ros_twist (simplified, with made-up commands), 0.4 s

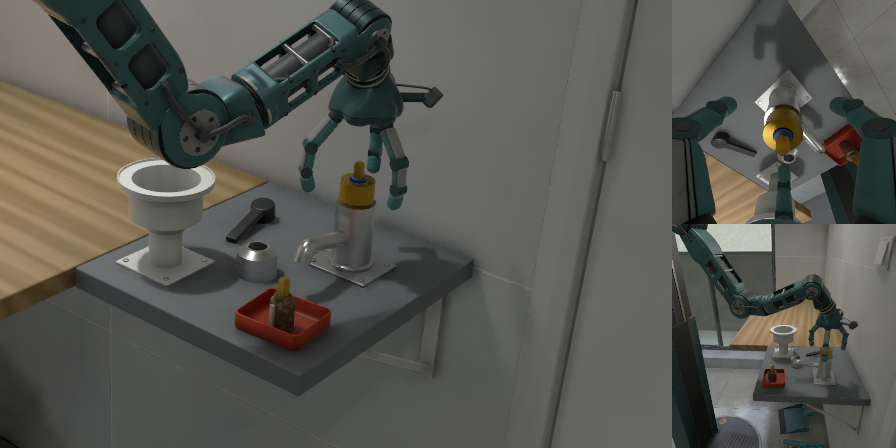R 584 7 1008, 0 0 -100, -88 -48 0, 120, tips 0 -69 152, 59 34 153, -59 34 153. Base. Camera -416 -964 1606, 64 64 -43, 73 -68 8

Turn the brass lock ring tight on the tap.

twist: {linear: {x: 0.000, y: 0.003, z: 0.000}, angular: {x: 0.00, y: 0.00, z: 0.00}}
gripper: {position: 0.121}
thumb: {thumb_x: 0.000, thumb_y: 0.000, thumb_z: 0.000}
index: {index_x: 0.000, index_y: 0.000, index_z: 0.000}
middle: {middle_x: 0.000, middle_y: 0.000, middle_z: 0.000}
cmd_vel: {linear: {x: 0.000, y: 0.000}, angular: {z: 0.000}}
